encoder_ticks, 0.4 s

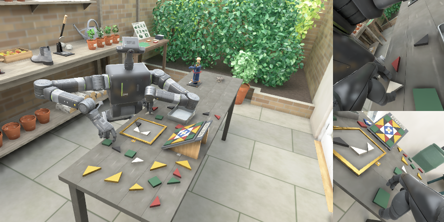R joints 123 76 -116 124 92 -47 2, 434 -246 39, 0 0 -100, 70 71 0, 66, tips 15 6 124, 24 87 126, 6 87 126, -10 41 66, -21 40 59. L joints 82 28 -76 137 121 -101 -80, 182 115 26, -1 0 -100, 97 -26 -1, 36, tips 15 -21 124, 24 -72 125, 6 -72 125, -10 -40 66, -22 -39 60. Torso joints 182. Base. Camera 1507 -431 823, -78 40 -48, 42 90 7
3443,2911,733,3460,3093,1509,2069,66,15,6,124,24,87,126,6,87,126,-10,41,66,-21,40,59,2977,2370,1178,3609,3423,900,1137,36,15,-21,124,24,-72,125,6,-72,125,-10,-40,66,-22,-39,60,182,0,0,2048

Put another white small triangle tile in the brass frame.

3443,2911,733,3460,3093,1509,2069,66,15,7,124,24,87,126,6,87,126,-10,41,66,-21,39,59,2960,2374,1162,3608,3394,902,1127,23,15,-27,124,24,-64,125,6,-64,125,-10,-40,66,-21,-39,60,182,0,0,2048
